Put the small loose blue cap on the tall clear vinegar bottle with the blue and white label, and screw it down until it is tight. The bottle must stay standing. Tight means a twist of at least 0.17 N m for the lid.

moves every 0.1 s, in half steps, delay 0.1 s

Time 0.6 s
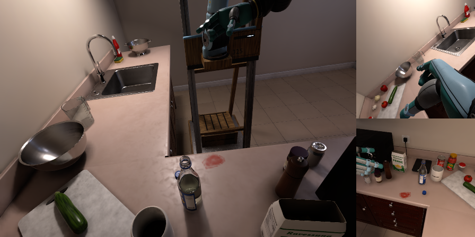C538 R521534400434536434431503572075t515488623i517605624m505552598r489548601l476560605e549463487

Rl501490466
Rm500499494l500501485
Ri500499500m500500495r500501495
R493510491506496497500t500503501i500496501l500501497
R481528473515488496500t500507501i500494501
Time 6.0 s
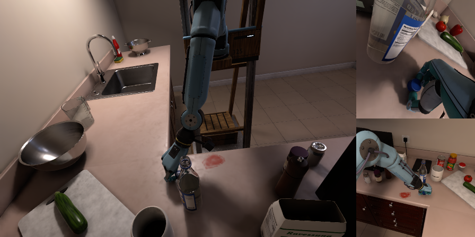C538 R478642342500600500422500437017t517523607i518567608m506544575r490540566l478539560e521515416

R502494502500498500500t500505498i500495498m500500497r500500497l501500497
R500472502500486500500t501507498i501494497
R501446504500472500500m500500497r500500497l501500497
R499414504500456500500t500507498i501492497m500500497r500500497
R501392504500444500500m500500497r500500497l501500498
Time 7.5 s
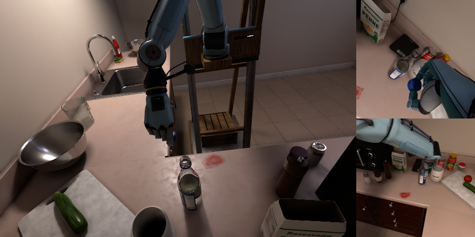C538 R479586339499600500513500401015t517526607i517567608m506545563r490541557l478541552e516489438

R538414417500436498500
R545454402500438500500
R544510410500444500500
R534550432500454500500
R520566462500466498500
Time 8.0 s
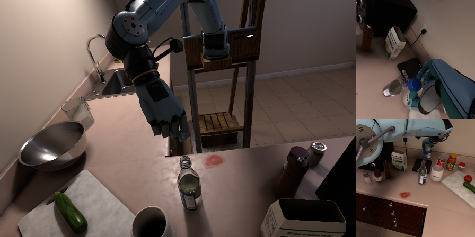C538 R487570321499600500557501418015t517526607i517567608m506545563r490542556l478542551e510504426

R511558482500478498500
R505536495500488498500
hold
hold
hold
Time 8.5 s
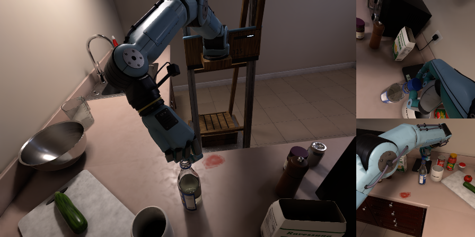C538 R489581316500600500570500429015t517526607i517567608m506545563r490542556l478542551e506518419

R502496502498500500500
hold
hold
hold
R500502502
R500506500
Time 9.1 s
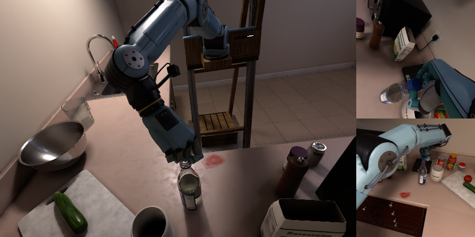C538 R489581315500600500571500429015t517526607i517567608m506545563r490542556l478542551e506518419

R500510500
R502510500
R502510502
R502512502
R500512502
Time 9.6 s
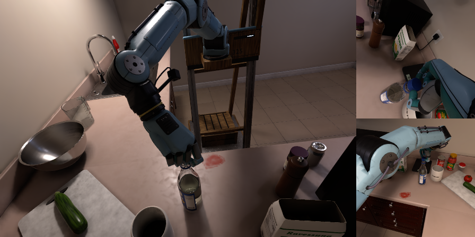C538 R489584315500600500570500429015t517526607i517567608m506545563r490542556l478542551e505519418

R500512502
R501510504
R503510504
R503510504
R502512502
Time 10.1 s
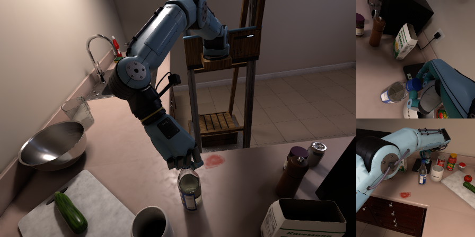C538 R489587315500600500571500429015t517526607i517567608m506545563r490542556l478542551e505520418

R502510502
R502498502
hold
hold
hold
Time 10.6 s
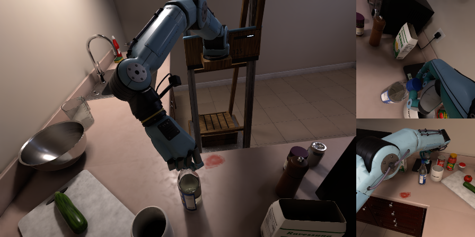C538 R489587315500600500571500429015t517526607i517566608m506545563r490542556l478542551e505520418

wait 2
R500498502500502500500
R501502504500510500500t500509496i502488495r500501500
R501504504500526500500t500511496i502487495
R501506504502554500500
R501506504502582500500i502486494
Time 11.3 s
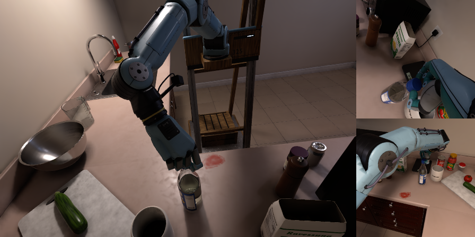C538 R489587315500600500564500423015t516526606i517567608m506545563r490543556l478542551e506518419

R501506506500600502500
R501506508500608502500t502512495
R501508508500610502500
R501508508500610502500e652488486
R501508506500608502500t502513495e669524469
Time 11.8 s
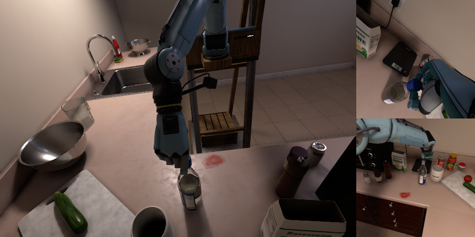C538 R489587316501600500494500400015t516526606i517567607m506545563r490543556l478542551e523503423

R503508506500608502500i503485494
R503508506500610502500
R503506504502610502500
R505506503503610504500
R505506503503608504500
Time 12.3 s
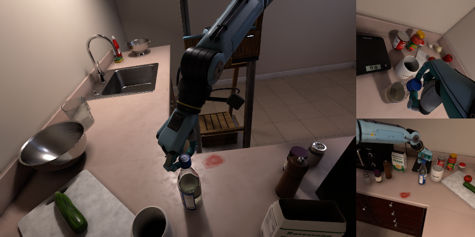C538 R489588317502600500424501435015t516526606i518566607m506545563r490543556l478542551e557514416

R507506503501592504500
R505506503500572502500t502510496i501489496
R503504504500544502500t501503499i500496499
R500502502t500499500i501500500
R500500502i500501500
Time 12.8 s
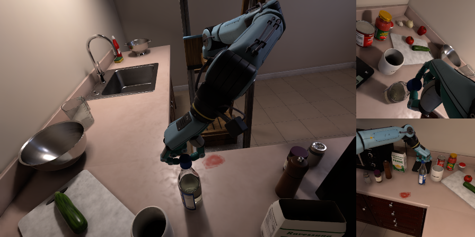C538 R490588317500600499401500486015t516526606i518567607m506545563r490543556l478542551e564534408

R500496502502498500500t500498500
R500496500502484500500t500498500i500501500
R500496500500464500500t500496500i500503500
R500496500500430498500t500495500i500504500e512434526
R498496500500402498500t500497500m500500501
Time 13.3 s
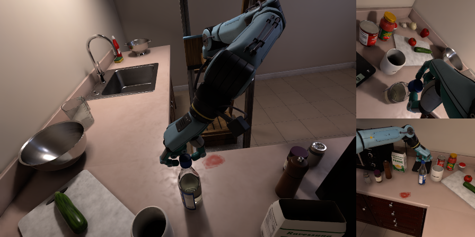C538 R490588316500600500403500474021t516522606i518570607m506545563r490543556l478542551e564533408

R494496503500388500500t501500500i499502500m500499505r500498504l500499501
R496498503498384500500m500500506r500499504l501498505
R498496502498384500500m500500506r500499507l500498504
R502494500498384498500t500501500m500500505r500499505l501499505
R502490498498382498500m500499505r500499504l500499504
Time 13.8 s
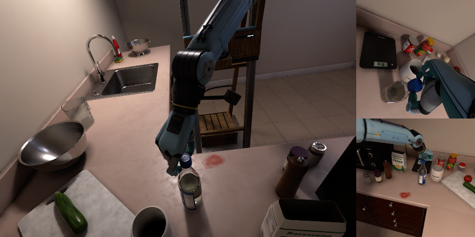C538 R489589316500600502462502408023t517521606i517573607m506544571r490541563l478540556e542505420

R502488498496378499500e328490525
R501488496496376499500r500500501l500500502
R502490498495374497500r500500501
R500492500497390496500
R496494503499414496500
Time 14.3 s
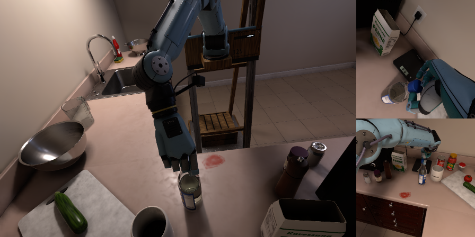C538 R490588315499600501543501410022t517521606i517573607m506543574r490540565l478539559e516507422

R498496502500444498500i500496500
R498498502500468498500i500495500
R501498504i500495500
Rt500501500i499500500
R503496504t500507498i501496498m500500499r500500499l501500499
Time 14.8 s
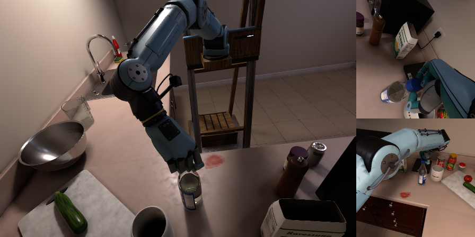C538 R489588315500600500570500429019t517521606i517568607m506543574r490540566l478539559e505520418

Rt501514496i502489495m500500497r500500497l501500497
Rt502520493i503482491m500500497
Rt502516495i503485493m500500497r500500497l500500497
Rt502517494i503484493m500500497r500500497
Rm500500497l501501498
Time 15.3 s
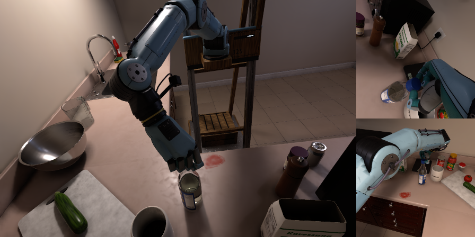C538 R489587315500600500570500429014t517526606i517567607m506543570r490540562l479539556e505520418

Rt502515494m500500497r500500497l501501498
R502500502500502500500i503484492m500500497l500501498
R502504502500512500500m500500497r500501497l500500498
R502508502500528500500t501514494i503486493m500500497l500500498
R503508504500558500500t501513495i503487494m500501498l500501498
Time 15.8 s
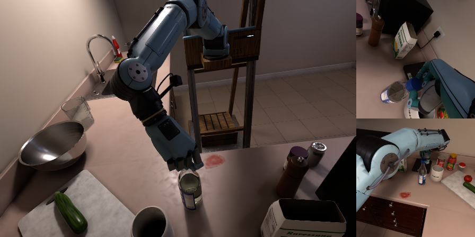C538 R489587315500600500568500426014t517526606i517567607m506543565r490541558l479540552e505519418

R501508504500584500500i502487494r499501499e567420528
R499508506500602502500m500501499
R501508506500608502500r499501499
R501510508500610502500r500501499
R501510508500610502500
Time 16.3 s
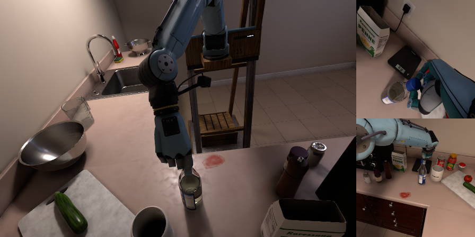C538 R489588315501600501509501400014t517526606i517567607m506545563r490542556l478541551e519505423

R501510506500610502500i503486494
R501510504500608502500t502514495i503485494r500501500e676564458
R503508504500608502500
R505508503501610504500t502515494i502485493
R507506503501610504500
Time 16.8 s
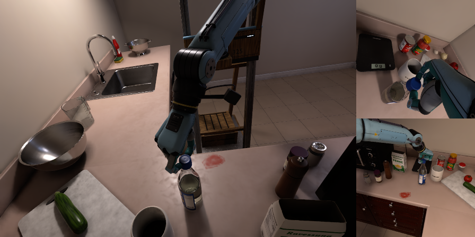C538 R489588316502600500434501425015t517526606i518567607m506545563r490543556l478541551e552510417

R506506501503606504500
R504506501503590504500
R502506502503570504500t501511497i502489496
R501504504500542502500t500503499i500496499
Rt500499500i500501500
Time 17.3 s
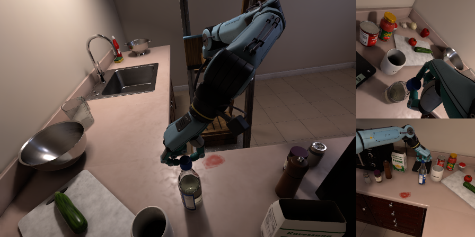C538 R490588316500600500402500482014t517526606i517567607m506545563r490543556l478541551e564533408

R500500502
R500496502502498500500t500498500i500501500
R500488502502482500500t500498500i500501500
R498484502500462500500t500496501i499503500
R498486502500434500500t500496500i499503500e515432530
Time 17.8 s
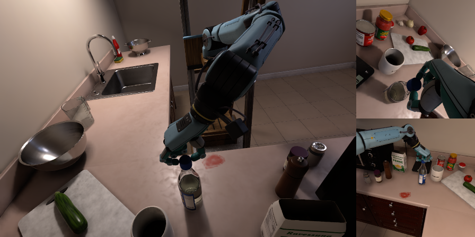C538 R490587316500600501402500481018t516524606i517569607m506545563r490543556l478541551e563535407

R498490502500410500500t500497500i500502500e494404539
R496496503500396500500t500499500i500501500m500499502r500499502l500499501
R496496503498396500500t500501500m500499506r500498503l500499503
R498496500498414500500t500501500m500498507r500499503l500499503
R502494500498436500500m500500506r500497504
